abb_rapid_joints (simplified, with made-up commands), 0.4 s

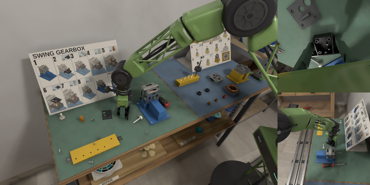R joints 2 44 93 0 43 168, 920 -37 10, 0 0 -100, 17 -99 0, 68. Torso joints 562. Base. Camera 794 536 680, 7 -74 -67, -98 -16 8
MoveAbsJ [2.4,44.0,92.8,-0.1,43.2,167.8], v10, fine, tool0;
g_MoveTo 68.0;
Set_torso [561.6];
Set_base [0.0,0.0,0.0];

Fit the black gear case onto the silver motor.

g_MoveTo 26.5;
